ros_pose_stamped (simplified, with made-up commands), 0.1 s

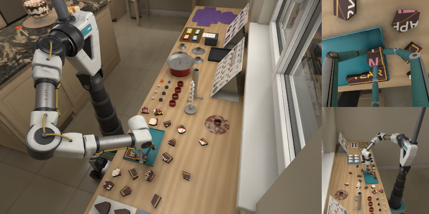R 387 -273 31, -8 4 -100, -65 -76 2, 44, tips 0 -27 199, 24 15 199, -26 15 199. Base. Camera 704 -762 1002, -25 65 -72, 95 31 -5
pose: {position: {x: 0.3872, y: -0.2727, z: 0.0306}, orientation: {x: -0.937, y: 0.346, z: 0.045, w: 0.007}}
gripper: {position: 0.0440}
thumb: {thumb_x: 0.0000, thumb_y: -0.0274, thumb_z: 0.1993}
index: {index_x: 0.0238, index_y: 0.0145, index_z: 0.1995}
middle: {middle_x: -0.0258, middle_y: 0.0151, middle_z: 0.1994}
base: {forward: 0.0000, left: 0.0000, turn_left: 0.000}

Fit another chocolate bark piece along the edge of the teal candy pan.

pose: {position: {x: 0.3855, y: -0.2742, z: 0.0298}, orientation: {x: -0.937, y: 0.346, z: 0.047, w: 0.008}}
gripper: {position: 0.0293}
thumb: {thumb_x: 0.0000, thumb_y: -0.0217, thumb_z: 0.1979}
index: {index_x: 0.0165, index_y: 0.0093, index_z: 0.1972}
middle: {middle_x: -0.0186, middle_y: 0.0105, middle_z: 0.1974}
base: {forward: 0.0001, left: 0.0001, turn_left: 0.000}
